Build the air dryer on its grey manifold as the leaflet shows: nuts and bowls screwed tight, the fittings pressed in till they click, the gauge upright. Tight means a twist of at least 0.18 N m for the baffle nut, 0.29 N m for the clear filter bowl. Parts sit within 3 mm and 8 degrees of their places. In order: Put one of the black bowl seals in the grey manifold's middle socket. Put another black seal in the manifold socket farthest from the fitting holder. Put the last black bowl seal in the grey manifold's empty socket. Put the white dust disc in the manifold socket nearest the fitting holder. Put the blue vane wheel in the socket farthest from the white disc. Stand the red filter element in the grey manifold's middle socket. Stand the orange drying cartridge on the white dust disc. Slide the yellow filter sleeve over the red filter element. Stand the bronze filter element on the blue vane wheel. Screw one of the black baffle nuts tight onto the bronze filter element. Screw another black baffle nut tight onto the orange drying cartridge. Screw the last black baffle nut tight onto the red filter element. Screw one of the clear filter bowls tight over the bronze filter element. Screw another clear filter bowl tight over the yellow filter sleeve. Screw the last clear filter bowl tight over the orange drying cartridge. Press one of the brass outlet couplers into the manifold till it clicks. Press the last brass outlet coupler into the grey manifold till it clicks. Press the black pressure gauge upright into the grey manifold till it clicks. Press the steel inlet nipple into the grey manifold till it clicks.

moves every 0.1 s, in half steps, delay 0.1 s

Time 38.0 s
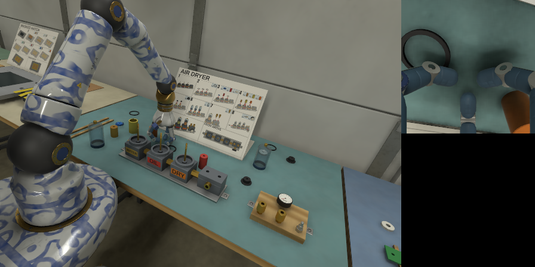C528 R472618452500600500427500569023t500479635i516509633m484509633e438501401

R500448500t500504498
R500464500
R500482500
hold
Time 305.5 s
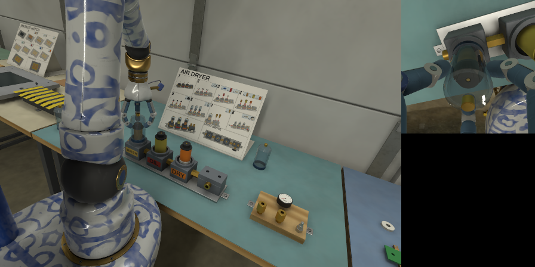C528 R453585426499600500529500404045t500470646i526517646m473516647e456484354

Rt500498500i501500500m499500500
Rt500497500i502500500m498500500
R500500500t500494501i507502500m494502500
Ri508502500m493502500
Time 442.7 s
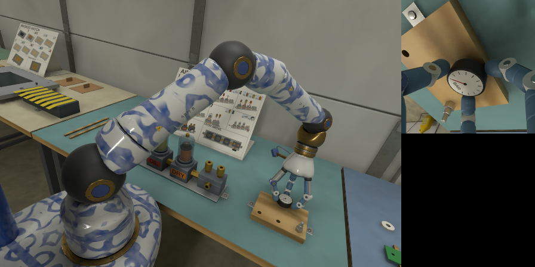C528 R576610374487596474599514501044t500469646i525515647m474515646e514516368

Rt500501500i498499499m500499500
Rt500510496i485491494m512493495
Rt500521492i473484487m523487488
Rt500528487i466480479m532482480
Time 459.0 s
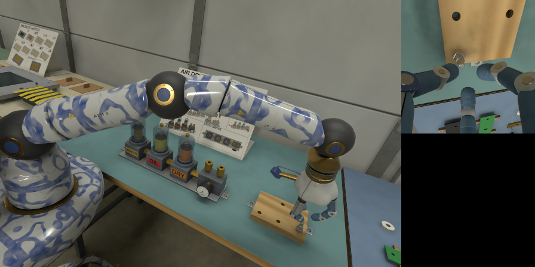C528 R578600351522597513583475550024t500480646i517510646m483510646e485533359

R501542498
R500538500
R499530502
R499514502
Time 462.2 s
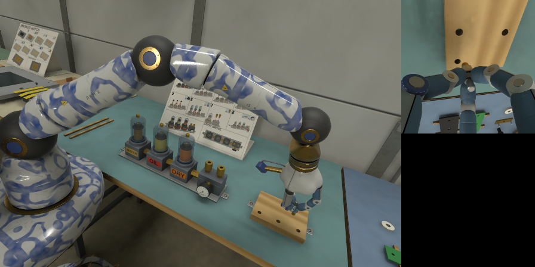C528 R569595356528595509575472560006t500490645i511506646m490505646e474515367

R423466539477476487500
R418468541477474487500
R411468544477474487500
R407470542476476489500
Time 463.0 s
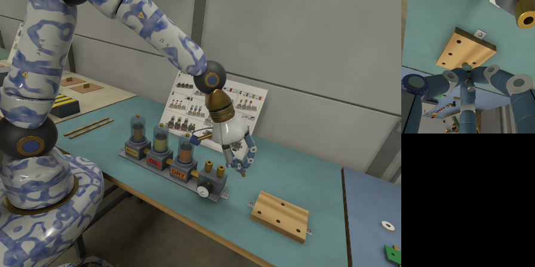C528 R532580373548587492541485590006t500490645i511506646m490505646e430486374

R406478540473480492500m518492489
R406478540473480492500
R408478541473482492500
R407478542473482492500
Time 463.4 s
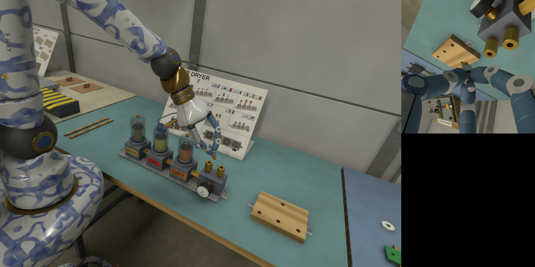C528 R510575382556582485525501597006t500490645i511506646m490506646e413482359

R405478542471482492500
R406480540471482492500
R408486541471484494500e501502490
R405488544469484493500
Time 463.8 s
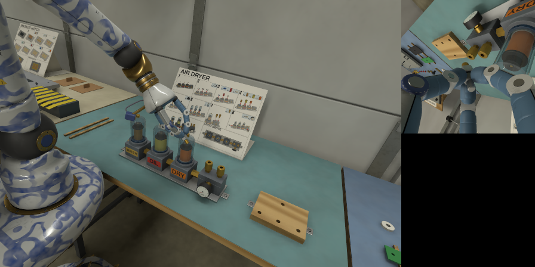C528 R489570391565573478511519598006t500490645i511506646m490506646e408483348

R408492545468484495500
R411496544466484495500
R413500544466484495500
R416504547466486497500
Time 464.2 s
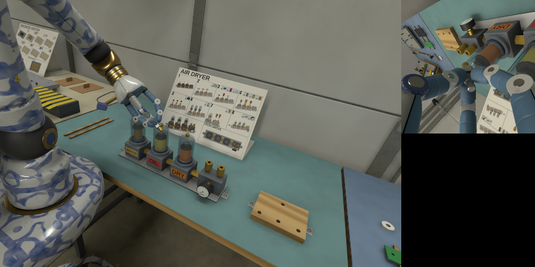C528 R469569400572563471500542591006t500490645i511506646m490506646e408482353

R420510548466488497500
R426516548466488497500
R433522548465488499500
R436528549465490499500
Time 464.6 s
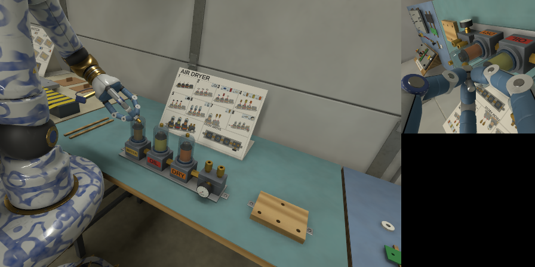C528 R451570409578552465492564576006t500490645i511506646m490506646e406482372

R442534550466490497500
R449538550465490499500t500511494i482490488m518493489
R455542550465492499500
R459546549465492499500
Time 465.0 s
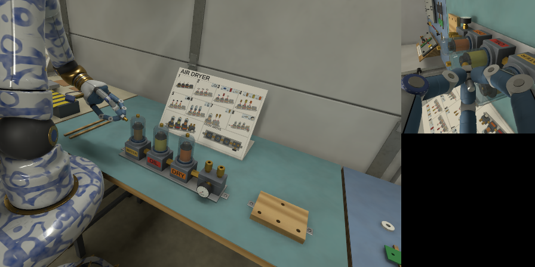C528 R438577420582540459488582556006t500490645i511506646m490506646e401489395

R466550547465492499500
R472552542465492500500
R477558544465494500500e472576579
R484564541467496499500
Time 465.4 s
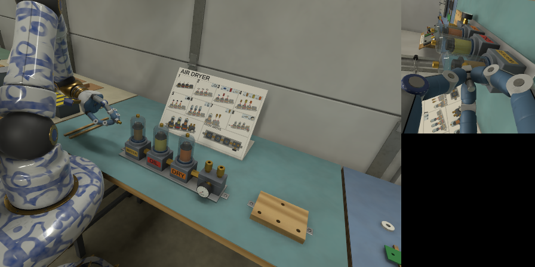C528 R430587429585527455487594531006t500490645i511506646m491506646e395503415

R492574537471496500500
R500580531477496500500
R510566517
R515546504498498501500
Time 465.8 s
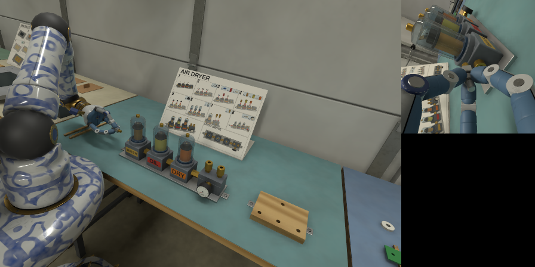C528 R428603438587515452488599508006t500490645i511506646m491506646e390523431

R511524497
hold
R500500500
hold
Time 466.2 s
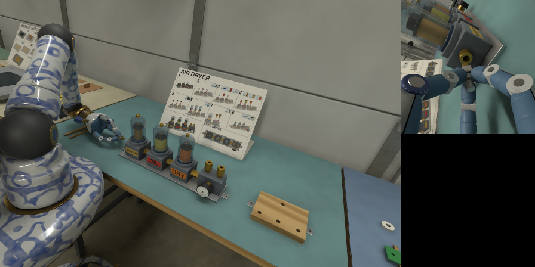C528 R430609438587515453487599507006t500490645i511506646m491506646e390527434

R502500499i481491488
R507500496502502501500
R512500493
R515502492501502502500
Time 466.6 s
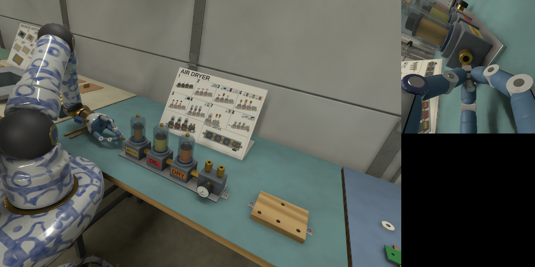C528 R430609438587515452487599508006t500490645i511506646m491506646e391527433

R515502492501504502500
R512500493
R507500496
R505500497
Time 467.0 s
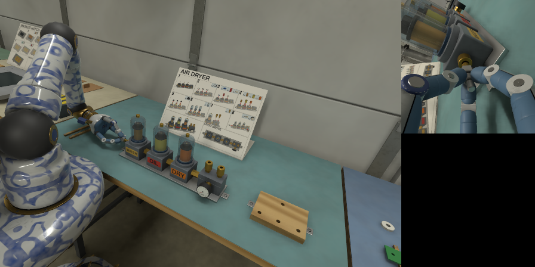C528 R434610436585517451486599509006t500490645i510506646m491506646e393526433

R507500498
R507500498
R505500497
hold
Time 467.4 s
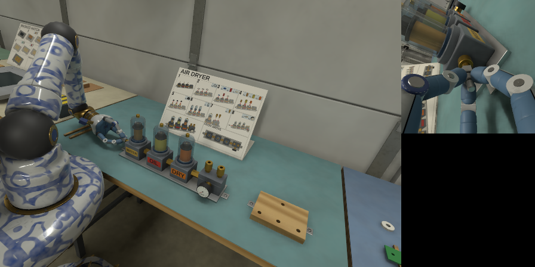C528 R435610435585517451486599509006t500490645i510506646m491506646e393526433

R502500499
hold
hold
R505500497t501514492i477489484m521490485
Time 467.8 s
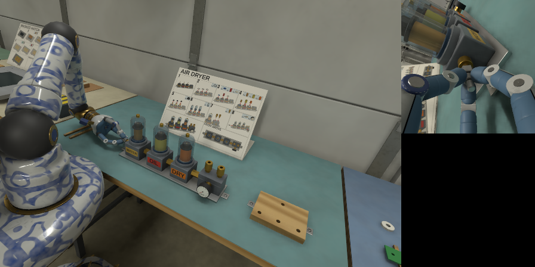C528 R435610435585517451486599509006t500490645i510506646m491506646e393526433

R512500493t501522485i468484473m531484474
R515498492t501523484i467483471m532483472
R513498491
R512500493t501522486i467483471m532484473
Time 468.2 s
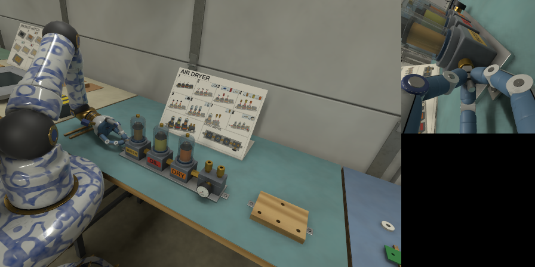C528 R437610434585517451486599509005t500491644i510506645m491505645e394525433

R515500492t501521486
R517498490t501521486
R520500489
Rt500523484i469482473m530482473
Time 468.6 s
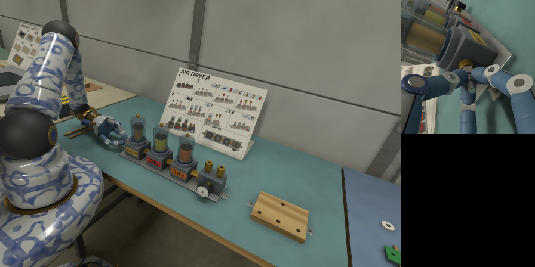C528 R438610434586517451485599509005t500491644i510506645m491506645e394525433

R515500492
R510500494
R502500499
R495500503
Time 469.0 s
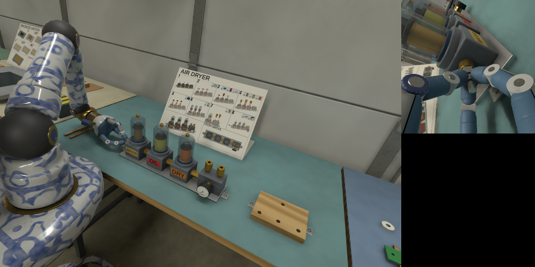C528 R438610434585517451486599509005t500492644i511506645m491505645e394525433

R493500504
R493500504
hold
hold
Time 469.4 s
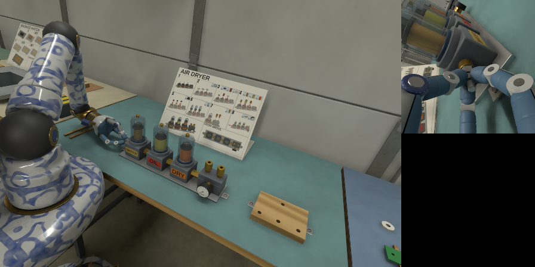C528 R437610434585517451486599509005t500491644i511505645m491505645e394525433

Rt500513493i482490489m517491489
Rt500501500i499500500m501500500
Rt500499500i501500500m499500500
Rt500499499i501501499m499501499
Rt500499499i501501499m499501499
Rt500498499i501501499m498501499
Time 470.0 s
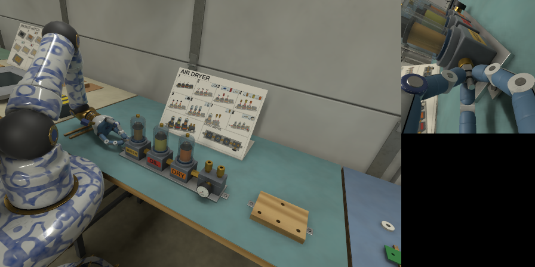C528 R437610435585517451486599509009t500489645i513506646m489506645e394525433

Rt500497500i502502500m497502500
Ri502501500m498501500
Rt500496501i502502501m497502501
Rt500496502i502502501m497502502
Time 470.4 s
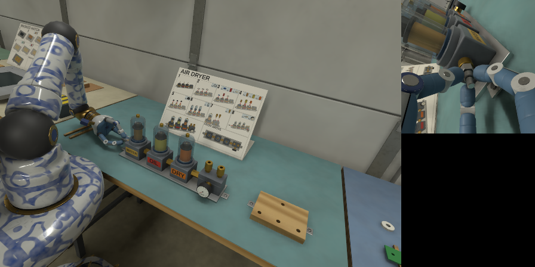C528 R436610435585517451486599509015t500486645i515508645m487507645e394525433

Rt500496502i502502501
Rt500497501m498502501
hold
Rm499501500
hold
R493498504
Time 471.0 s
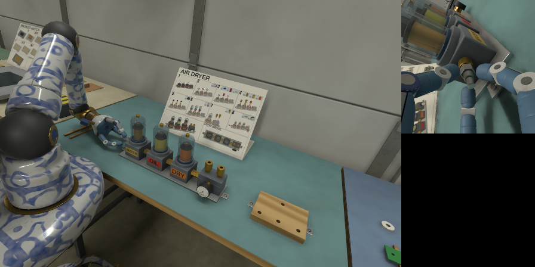C528 R436610435585517451486599509022t500481646i517510646m484510646e394525433

R480494513
R473488515
R473482515
R478474512
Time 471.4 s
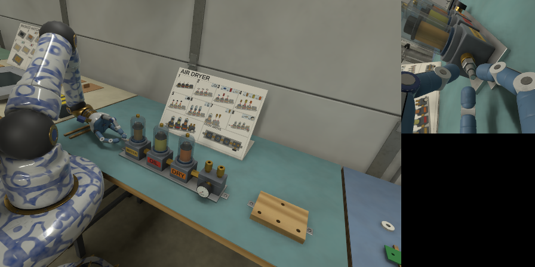C528 R432608437585517451486599509023t500481646i517510646m483510646e392525433

R483466510
R490470506
R498484501
R500496500
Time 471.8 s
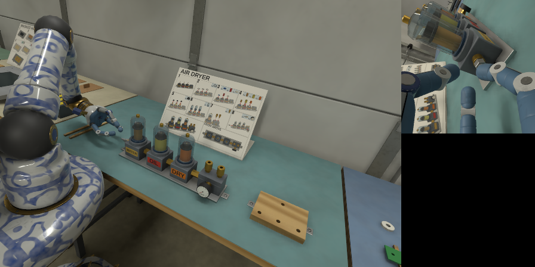C528 R429602439585517451486599509023t500481646i517510646m483510646e391522431

hold
hold
R500476500t500494500i506503500m495503500
R500454500499500502500t500488500i510506500m490506500
R501446498501500502500t500484500i514508500m486508500
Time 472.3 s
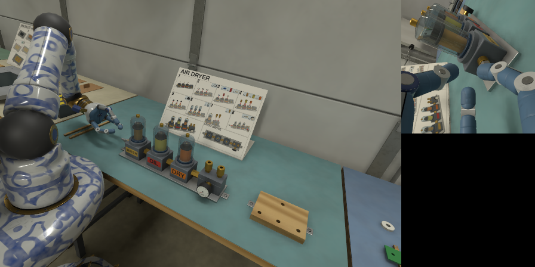C528 R429598439585517451485599509027t500478646i519511646m481511646e391520430

R501446498503500505500t500486500i513507500m487507500
R499454496506500510500
R498464491510500517500
R499468489514500523500m498501500
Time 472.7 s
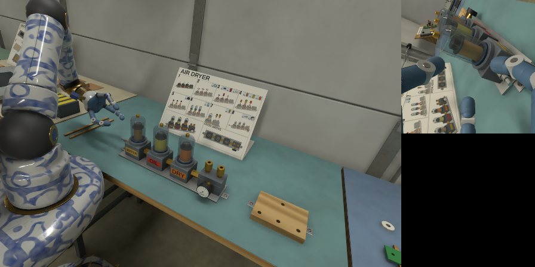C528 R428588438584525452479597512059t500462646i532518646m468518646e394510422

R499470489516500525500
R497470489517500528500
R497470487517500530500
R500468485517500530500
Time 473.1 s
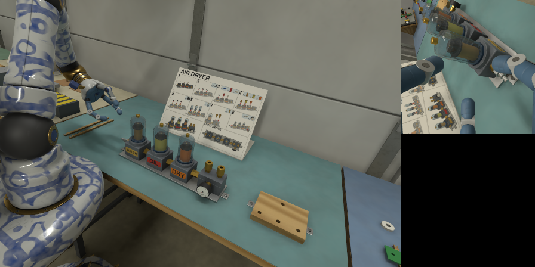C528 R428582436577547457460588523061t500462646i533519646m467519646e399498410

R500468485517502530500
R497470487517502530500
R499472489515500527500
R498470491512500522500
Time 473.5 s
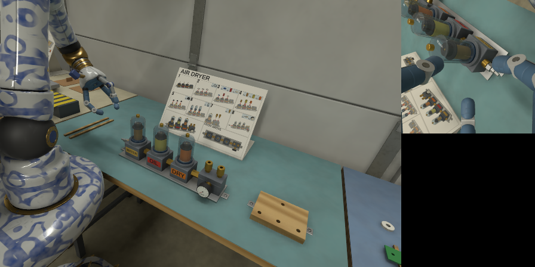C528 R427576433564568464441573534061t500462646i533519646m467519646e404488393

R500470492510500517500
R500466494506500510500
R499464498
R500478500500502500500
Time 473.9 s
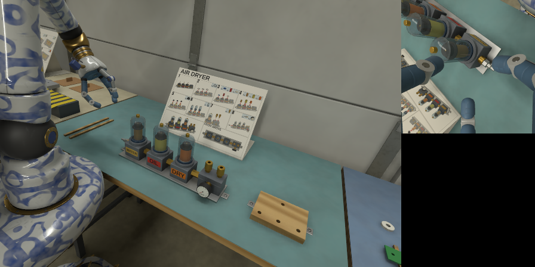C528 R427569432556577468433564538061t500462646i533519646m467519646e406484381

R500494500
hold
hold
hold
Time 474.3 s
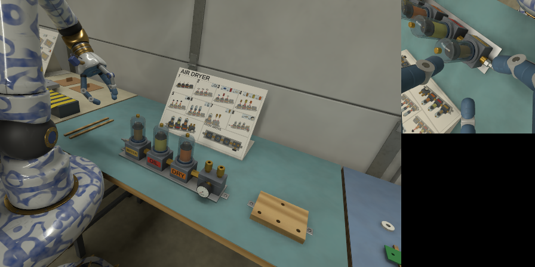C528 R427567432556577468434564538061t500462646i533519646m467519646e406484380

hold
hold
hold
hold
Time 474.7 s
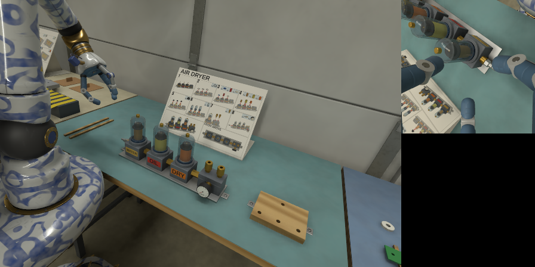C528 R427567432556576468434565538061t500462646i533519646m467519646e406484380

hold
hold
hold
hold
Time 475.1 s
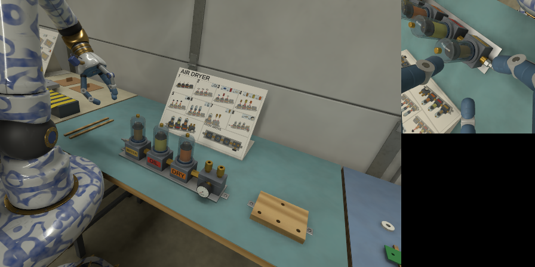C528 R427567432556576468434565538061t500462646i533519646m467519646e406484380

done
